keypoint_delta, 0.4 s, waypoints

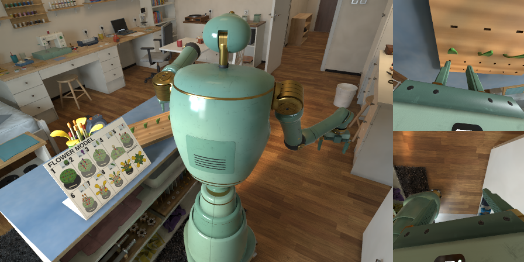R 687 834 974, 1 100 0, 95 -1 -30, 110. L -239 748 1358, -15 96 24, -92 -5 -39, 38. Base. Camera 876, -3 57 82, 100 5 0

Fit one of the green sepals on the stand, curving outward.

R500500500 L513532509503502495495497511 B500500500
